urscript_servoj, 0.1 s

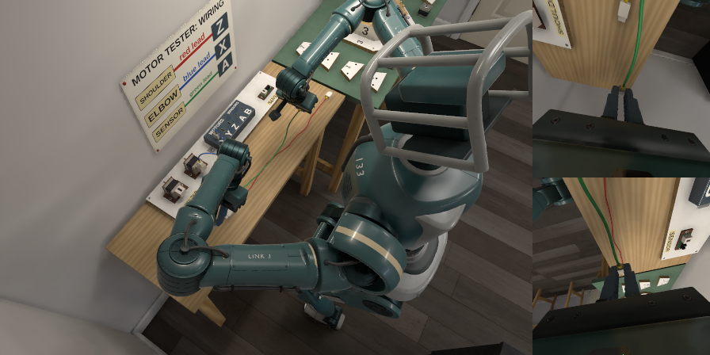R joints 110 33 -115 117 -86 96 -10, 383 -201 139, 1 -44 -90, 100 -1 1, 11. L joints 109 39 -116 118 -91 100 -15, 385 244 138, 0 50 -87, -100 0 0, 11. Torso joints 363. Base. Camera 88 467 1007, 26 -40 -88, -85 -53 0
servoj([1.9222, 0.5818, -2.0057, 2.0442, -1.5035, 1.6773, -0.1766]) # right
rq_move(230) # right
servoj([1.8997, 0.6821, -2.0163, 2.0628, -1.5843, 1.7533, -0.2598]) # left
rq_move(230) # left
set_torso([0.363])
set_base([0.000, 0.000, 0.0000])

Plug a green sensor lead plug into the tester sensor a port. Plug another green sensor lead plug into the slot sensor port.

servoj([1.9607, 0.7262, -1.9333, 2.0476, -1.4528, 1.6276, -0.3045]) # right
rq_move(255) # right
servoj([1.9271, 0.7151, -1.9070, 2.0252, -1.4776, 1.7063, -0.3268]) # left
rq_move(255) # left
set_base([0.000, 0.000, 0.0001])
